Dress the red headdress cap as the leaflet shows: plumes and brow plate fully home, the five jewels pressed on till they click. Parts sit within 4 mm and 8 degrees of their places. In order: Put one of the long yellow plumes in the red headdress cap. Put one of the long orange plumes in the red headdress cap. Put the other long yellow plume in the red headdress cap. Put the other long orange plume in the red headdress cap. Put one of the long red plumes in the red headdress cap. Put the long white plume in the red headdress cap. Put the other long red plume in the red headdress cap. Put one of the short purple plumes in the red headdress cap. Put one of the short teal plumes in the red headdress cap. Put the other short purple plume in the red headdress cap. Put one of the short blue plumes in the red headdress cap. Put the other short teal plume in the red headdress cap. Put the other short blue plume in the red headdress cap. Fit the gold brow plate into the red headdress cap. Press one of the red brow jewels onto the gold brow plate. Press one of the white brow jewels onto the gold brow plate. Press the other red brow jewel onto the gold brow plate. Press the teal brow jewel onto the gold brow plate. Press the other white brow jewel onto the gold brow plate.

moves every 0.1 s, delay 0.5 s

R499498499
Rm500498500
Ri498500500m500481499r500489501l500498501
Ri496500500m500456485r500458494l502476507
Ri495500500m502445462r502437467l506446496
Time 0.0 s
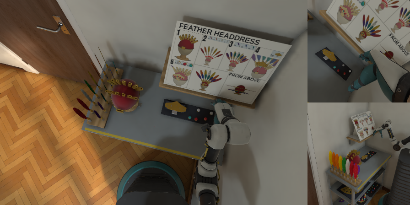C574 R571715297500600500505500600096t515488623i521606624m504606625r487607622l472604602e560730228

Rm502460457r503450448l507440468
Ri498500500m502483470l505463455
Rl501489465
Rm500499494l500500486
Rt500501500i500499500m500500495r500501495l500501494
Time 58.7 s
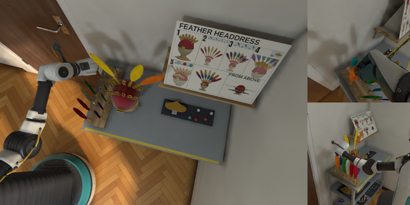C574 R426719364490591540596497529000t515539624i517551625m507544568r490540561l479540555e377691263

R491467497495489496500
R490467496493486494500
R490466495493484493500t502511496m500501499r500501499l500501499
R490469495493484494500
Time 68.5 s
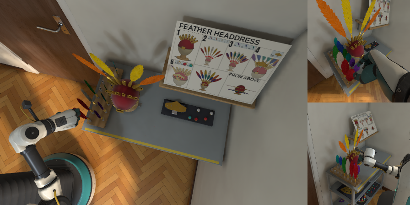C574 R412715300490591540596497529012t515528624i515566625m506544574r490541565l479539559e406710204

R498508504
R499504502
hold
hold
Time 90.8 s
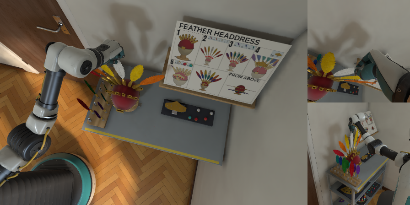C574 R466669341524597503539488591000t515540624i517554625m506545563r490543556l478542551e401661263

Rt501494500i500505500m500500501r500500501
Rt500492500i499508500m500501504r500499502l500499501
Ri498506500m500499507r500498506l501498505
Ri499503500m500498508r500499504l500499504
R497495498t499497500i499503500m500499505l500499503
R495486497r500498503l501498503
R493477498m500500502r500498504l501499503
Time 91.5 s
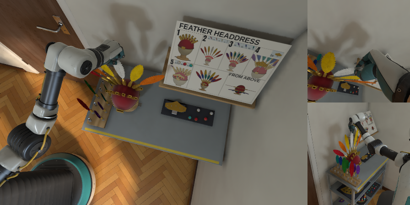C574 R466669341524597503539488591001t516535624i517558625m506545563r490543556l478541551e401661263

R491478499
R487486499499500500500m500500502r500500502l500500501
R482499500498502502500r500501501l500500501
R478510499498505504500r500501501
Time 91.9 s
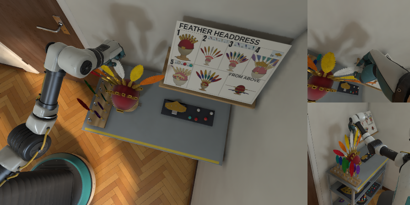C574 R466668341524597503539488591009t515530624i515564625m507544571r490541561l478539555e401660263

R477516494501509504500l500501501
R478519489504513504500
R480522484506516504500
R480523482507517504500
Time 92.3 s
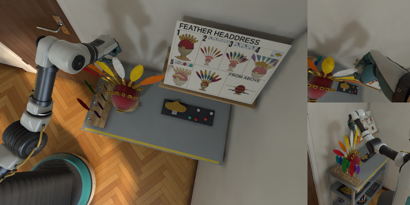C574 R462661341523597502539489591010t515529624i515565625m507544573r490539565l478538558e398658265

R480524481509516504500l501500500
R480525480510516504500
R481526479510516503500
R481528478510516503500
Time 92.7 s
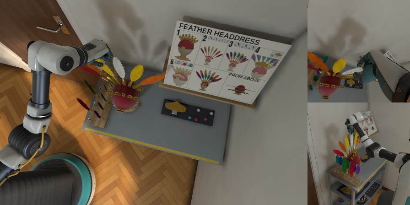C574 R452670339518598502553489584011t515529624i515565625m507544574r490540566l478539559e398674261

R480530477511515503500
R478534475512514503500
R478536473513514504500
R477538472513513505500
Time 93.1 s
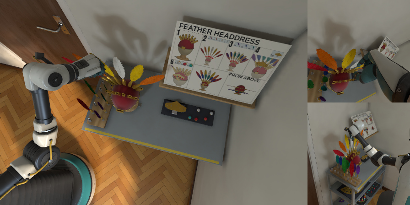C574 R444681331514598512573482566011t515529624i515565625m507544574r490540566l479539559e400691248

R477541473512513505500
R477543474511513506500
R478545477511513507500
R480544480511513507500
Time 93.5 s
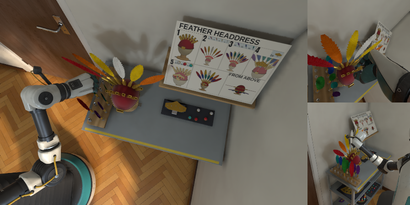C574 R435695322514596526586475545011t515529624i515565625m507544574r490540566l479539559e401705231

R482542485510513507500
R483540489509514506500
R485536493509515505500
R487534496508516505500
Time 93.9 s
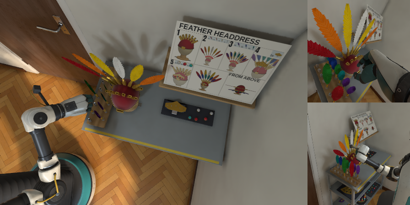C574 R426714311513591540595477522011t515529624i515565625m507544574r490540566l479539559e395716213

R489532499507517505500
R489531501508517504500
R489530503507517502500
R490529504507518502500
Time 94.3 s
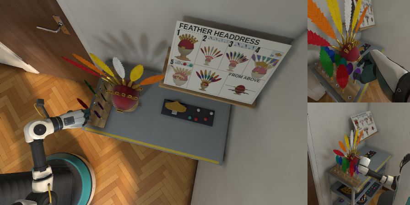C574 R419732305514585551599484499011t515529624i515565625m507544574r490540566l479539559e381724205

R491528506506518501500
R491528507505516501500
R492529509504513501500
R494527510503510501500
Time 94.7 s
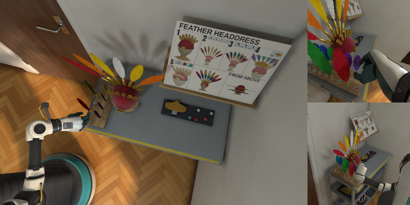C574 R415746305522580556596492473011t515529624i515565625m507544574r490540566l479539559e368728208

R497522510502506501500
R499516508501502501500
R500508504
hold
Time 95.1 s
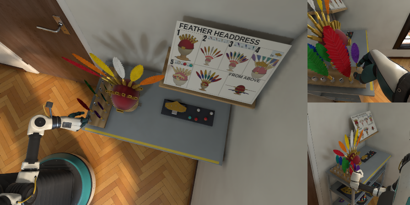C574 R411759308535576555586497449011t515529624i515565625m507544574r490540566l479539559e359727217

hold
hold
hold
hold
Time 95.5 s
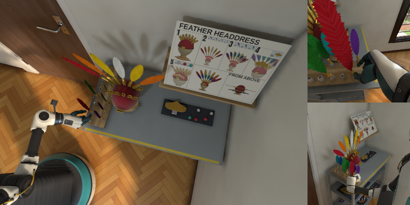C574 R411768312538575554582499443011t515529624i515565625m507544574r490540566l479539559e358725222

R500499501
hold
R500498501
hold
hold
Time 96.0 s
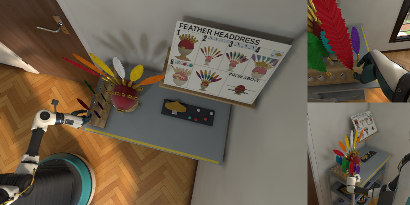C574 R411769312538575554582499443011t515529624i515565625m507544574r490540566l479539559e358726222

R499499500
R500502502
R501505505499500501500
R502507506
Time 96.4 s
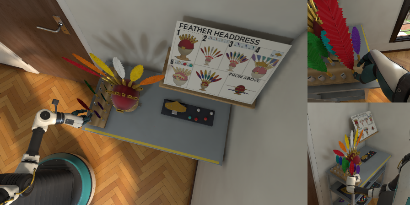C574 R411769312538575554582500443011t515529624i515565625m507544574r490540566l479539559e358725223

R503507506
R503506505
R502503504
R500501501
hold
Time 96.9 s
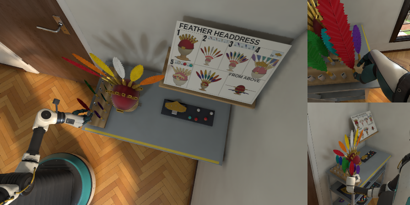C574 R412771314537576554582500443011t515529624i515565625m507544574r490540566l479539559e359724226

hold
Rt500504500i500495500
hold
Ri500495500
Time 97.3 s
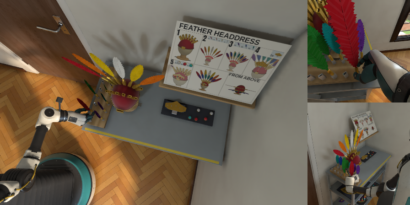C574 R413774316537576554582500443011t515529624i515565625m507544574r490540566l479539559e359723228

Rt500503500i500495500
Rt500503500i500495500
Rt500503500i501495500
Rt500502500i500497499
Rt501506498i501493497m500500499r500500499l500500499
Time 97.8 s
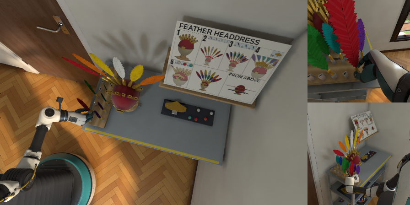C574 R413774316537576554582500443005t515532624i515560625m507544574r490540566l479539559e359723228

Rt501511497i502490496m500500497r500500497l500500497
Rt502511496i502490496
Rt501512496i502489496m500500497r500500497l501500497
Rm500500497r500500497
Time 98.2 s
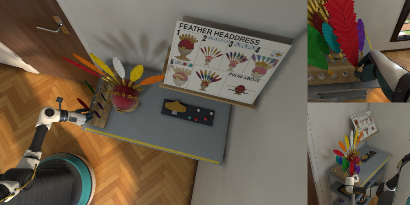C574 R413773316537576554582500443002t515533625i516557626m507544574r490540566l479539559e359723228

Rt501511497m500500497l501501498
Rm500500497r500500497l500500498
hold
R499495500m500500497r500501497l500500498
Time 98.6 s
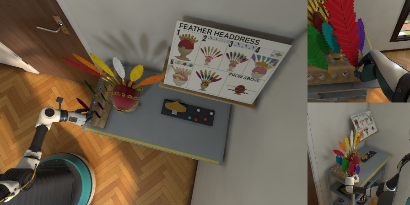C574 R413774316537576554582500443001t515535624i516557625m507544570r490540562l479539556e359723228

R499488500501500500500
R499483500m500500497l500501498
R500482499
R500481499m500501498r500501499l500501499
R500480500500501499500
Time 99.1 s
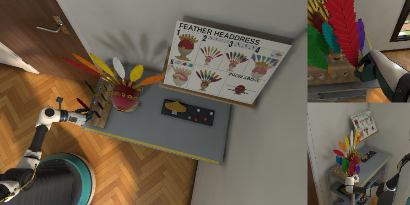C574 R413773316537576554582500443001t515535624i516557625m507544567r490540559l479539554e359723228

R501474501501500500500
R503466502501499503500r499501499l500501500
R506459502500498507500
R509453504500497511500
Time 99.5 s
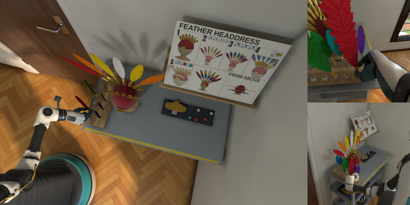C574 R413767316537575554582500443001t515535624i516557625m507544564r490541557l478541552e360724227

R513453503499494513500
R519456501497491513500
R524462497495489512500
R527469493493487511500
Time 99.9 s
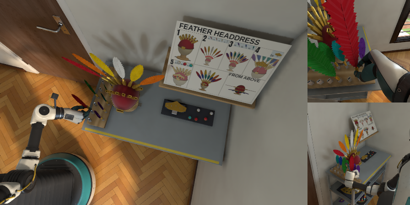C574 R415753317533577555583505444001t515535624i516557625m507545563r490542556l478542551e363723227

R530476491492486509500
R533482490492487508500
R537489490493487508500
R541497491496488508500t502511497r500501500
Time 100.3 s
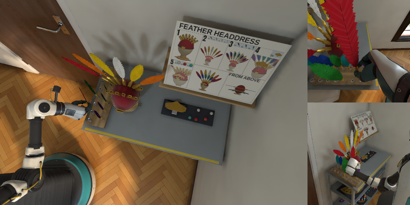C574 R420737318514582555586518452001t515535624i516557625m507545563r490542556l478542551e378719229

R541504494499490508500
R536507497503493508500
R526505498504496507500
R512501499
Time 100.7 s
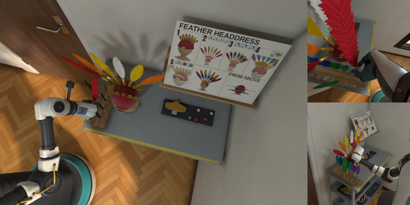C574 R436728314490589545592526470001t515535624i516557625m507545563r490542556l478542551e401708225

hold
hold
R498499499
hold
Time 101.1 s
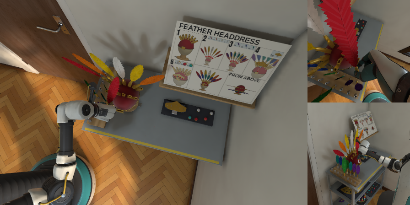C574 R450731312475587544591536480001t515535624i516557625m507545563r490543556l478542551e415697219

B501497498
B505487493
B511473485
B515460479
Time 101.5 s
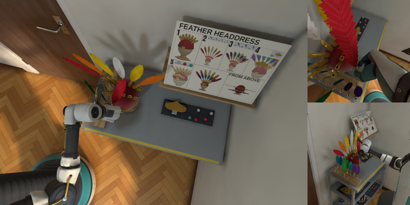C574 R452731312474586545591538481001t515535624i516557625m507545563r490543556l478542551e415696219

Rt502512496i501490497 B518452474
B519448472
B518450473
B516457477
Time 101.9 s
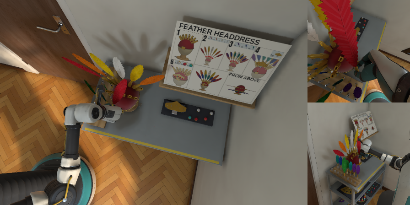C574 R456730311475586545591537480001t515535624i516557625m507545563r490543556l478542551e421696219

Rt502510497i502488496 B512468482
B507482489
hold
hold
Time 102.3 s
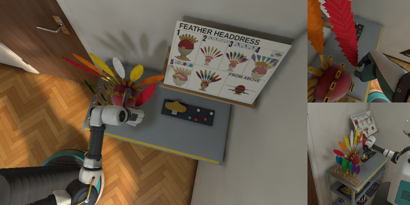C574 R488732307478586547588538472001t515536624i516558626m507545563r490543556l478542551e445696217

hold
hold
hold
hold
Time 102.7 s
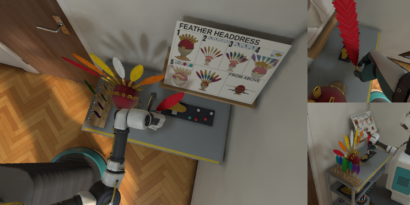C574 R504732304480585548587538469001t516536624i516558626m507545563r490543556l478542551e455696215

hold
hold
hold
hold
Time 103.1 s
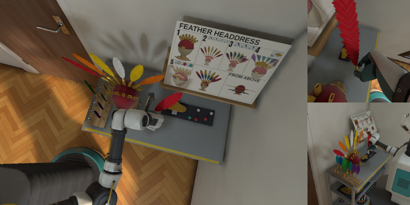C574 R502731303480586548587538469001t516536624i516557626m507545563r490543556l478542551e454696216

R499498504502497502500
R500497509505494504500
R500496514507492506500
R499495517509490508500t500510497
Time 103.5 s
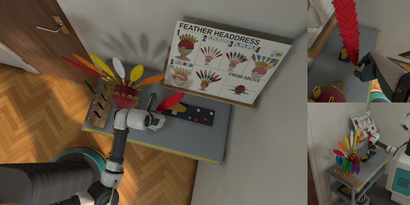C574 R503731303480586548587538469001t516536624i516557626m507545563r490543556l478542551e454696216

R498494518511489508500
R498493519512490508500
R498493519513491508500
R497493520515491508500
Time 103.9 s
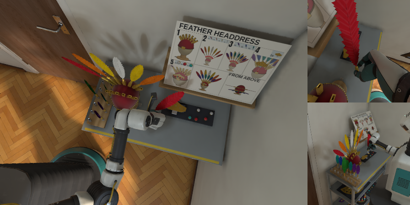C574 R503731306474582550587543476001t516536624i516557626m507545563r490543556l478542551e455695217

R497493519515492507500
R497493519516494507500
R496493519516495506500
R496492518515496504500
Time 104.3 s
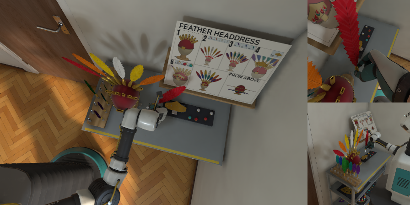C574 R502728315456569557583556497001t515536624i516557626m507545563r490543556l478542551e456692220

R497493516514499502500
R497494514512501501500
R494499510508501500500
R493501507504502499500
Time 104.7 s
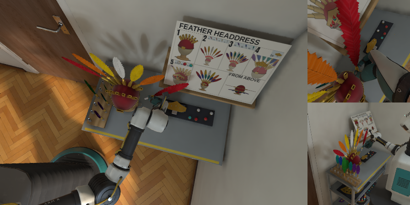C574 R500726324442549565575563520001t515536624i516557626m507545563r490543556l478542551e456690224

R494501503
hold
hold
hold
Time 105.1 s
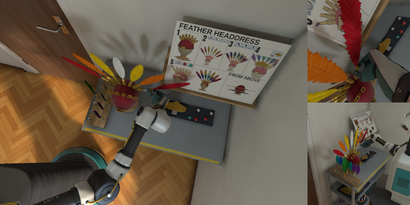C574 R499723332439534572573560533001t515536624i516557626m507545563r490543556l478542551e455691226

hold
hold
R498498498
hold
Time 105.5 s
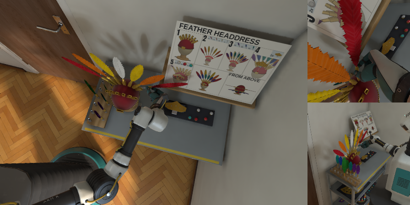C574 R498724333441533574574559533001t515536624i516557626m507545563r490543556l478542551e454692226

hold
hold
R498499499498501497500
R497500499497502495500
R496500500498502496500
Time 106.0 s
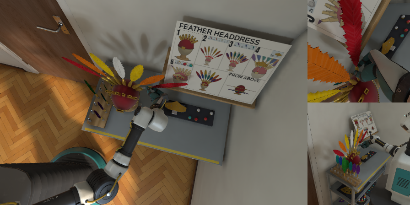C574 R498724333441533574574559533001t515536624i516557626m507545563r490543556l478542551e454692226

hold
hold
hold
hold
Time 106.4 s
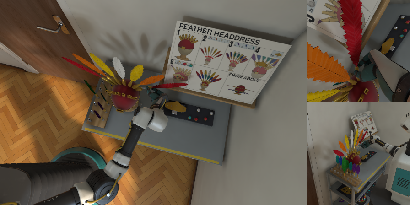C574 R498725333442536573576558531001t515536624i516557626m507545563r490543556l478542551e454693225

R498498499499501500500
R497499499
R495500499
R495501500499501500500
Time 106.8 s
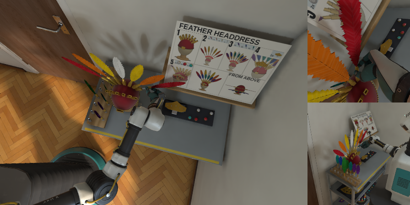C574 R498725333444538574577556529001t515536624i516557626m507545563r490543556l478542551e453694225

R495502500
R494502500499501500500
R494502500499501500500
R494502500499501500500t500509497i502487495
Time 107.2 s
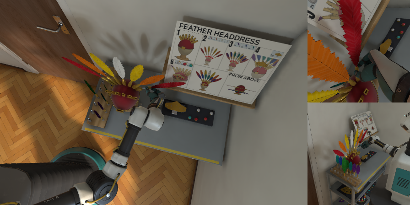C574 R497725333445539574578556528001t515536624i516557626m507545563r490543556l478542551e453694225

R494502500499501500500
R494502500499501500500
R495502500499502500500
R495502500
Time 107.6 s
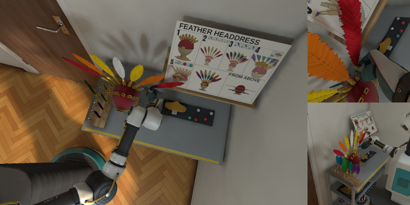C574 R495727333446540574578557526001t515536624i516557626m507545563r490543556l478542551e452696225

R495501500499501500500
R495501500
R495502500499501500500
R495502500t501511496i502489496
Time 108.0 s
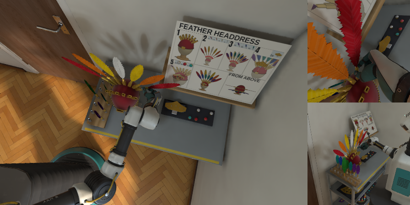C574 R494729334447541574578558524001t515535624i516556625m507545563r490543556l478542551e451697224

R495501500
hold
R499497499
hold
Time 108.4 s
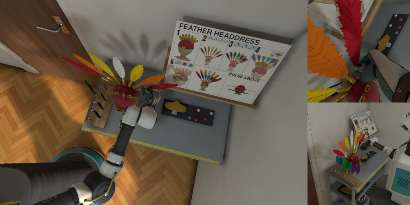C574 R492730334448542575578558522001t515535624i516556625m507545563r490543556l478542551e450699225

hold
hold
hold
hold
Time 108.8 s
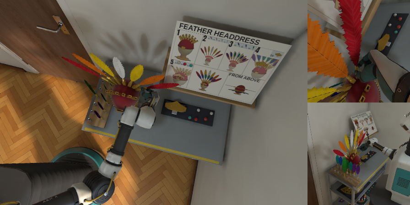C574 R492731334449542575579558521001t516535623i516557625m507545563r490543556l478542551e449699225

Rt501505499i501493498
Rt500501500i500499500
Rt500498500i500502500
Rt500496500i500504500
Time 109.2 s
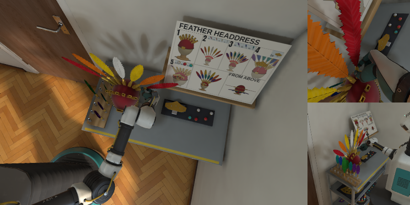C574 R492731334449542575579558521001t515535623i516557625m507545563r490543556l478542551e449699225

Rt500495500i500504500
Rt500497500
Rt500500499i499503500m500500501
Rt500500501m500501503r500500503l500500503
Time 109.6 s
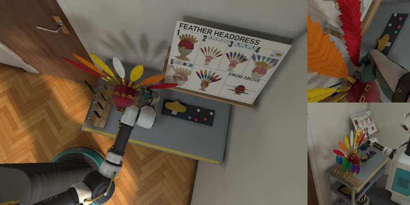C574 R492731334449542575579558521002t515534624i516558626m507545563r490543556l478542551e449699225

Rt500499501m500499506r500498506l501498505
Rm500497506r500499504l501497504
R501496496m499498506r500498505l501498504
R506492488m499500505l501499503
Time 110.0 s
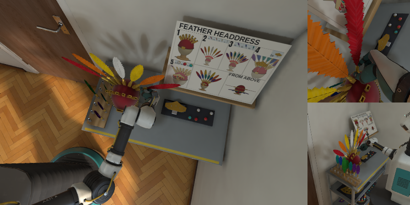C574 R492731334449542575579558521009t515531623i516563626m507545564r490543556l478542551e449699225

R508490481r500499503l500500502
R503490477498499499500m500500502r500500502l500500502
R495493477495498497500
R489496479492499492500m500500501r500500501
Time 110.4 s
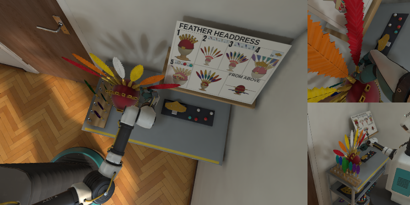C574 R492730333449542575579558521009t515529624i515564626m506543571r490541563l479539557e450699224

R486497481491501488500
R485498482490503486500
R484498482491505486500
R483498482493506485500
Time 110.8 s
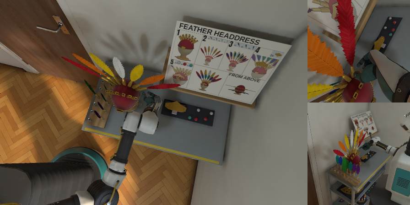C574 R494728325449546573580557520010t515529624i515564626m506543574r490540565l478539559e456695214

R482497480494508485500
R481496479497510486500
R480496479499511487500
R478496477502513488500
